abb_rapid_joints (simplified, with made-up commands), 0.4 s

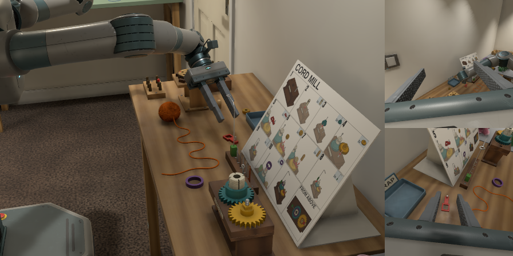R joints 103 27 -118 90 -115 102 131, 724 -343 78, 25 -72 -65, -94 -34 1, 42. L joints 73 53 -16 139 -102 67 46, 500 160 469, 68 -73 -7, -72 -68 12, 128. Torso joints 571. Base. Camera 345 -1625 727, 19 87 -46, 98 -22 -2
T_ROB_R: MoveAbsJ [103.3,27.1,-117.5,90.0,-115.3,102.0,131.2], v10, fine, tool0;
T_ROB_R: g_MoveTo 42.1;
T_ROB_L: MoveAbsJ [73.5,52.9,-16.5,139.1,-101.6,66.7,45.5], v10, fine, tool0;
T_ROB_L: g_MoveTo 128.0;
Set_torso [570.8];
Set_base [0.0,0.0,0.0];

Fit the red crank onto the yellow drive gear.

T_ROB_R: MoveAbsJ [100.4,25.9,-118.1,88.3,-116.7,101.2,132.9], v80, fine, tool0;
T_ROB_L: MoveAbsJ [73.4,53.0,-16.4,139.2,-101.6,66.6,45.5], v10, fine, tool0;
